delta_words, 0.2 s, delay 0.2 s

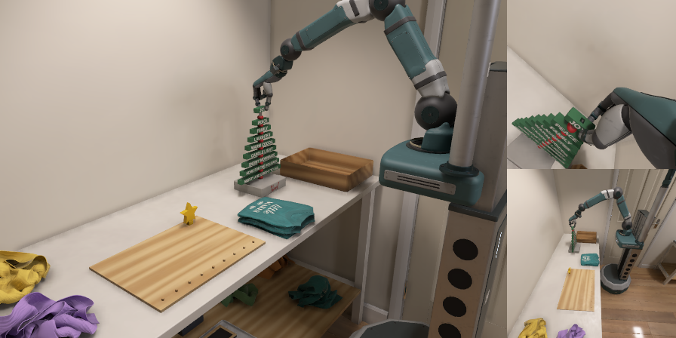R 35 297 1555, 2 100 -1, -78 2 62, 7, tips 16 31 124, 15 62 125, 7 45 62. Base. Camera 1371, 0 33 94, 100 0 0

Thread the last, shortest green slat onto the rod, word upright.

R down 8 tipaway 0 close 7t501510498i502491497m500500500 B500500500
